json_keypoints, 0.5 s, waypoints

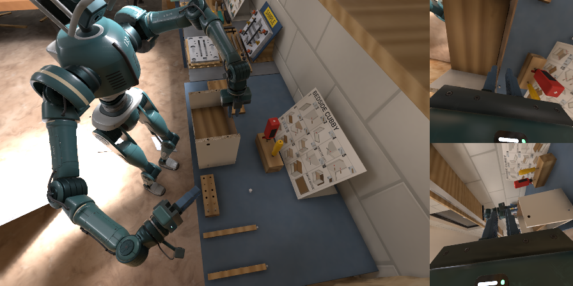R 578 -334 1151, 39 92 -2, 0 -2 -100, 18. L 568 52 1075, 1 -1 -100, 85 52 0, 20. Base. Camera 693 -486 1712, -19 50 -85, 93 37 1
{"right": {"points": [531.2, -444.3, 1153.1, 577.8, -333.4, 1170.1, 577.9, -334.1, 1132.4]}, "left": {"points": [567.4, 53.2, 1194.9, 585.0, 62.0, 1074.9, 551.2, 41.2, 1075.0]}, "base": [0.0, 0.0, 0.000]}

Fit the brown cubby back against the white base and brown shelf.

{"right": {"points": [531.3, -444.6, 1152.9, 577.9, -333.7, 1169.9, 578.0, -334.4, 1132.2]}, "left": {"points": [567.5, 52.8, 1194.9, 585.1, 61.7, 1074.8, 551.3, 40.9, 1074.9]}, "base": [8.8, -4.1, 0.000]}
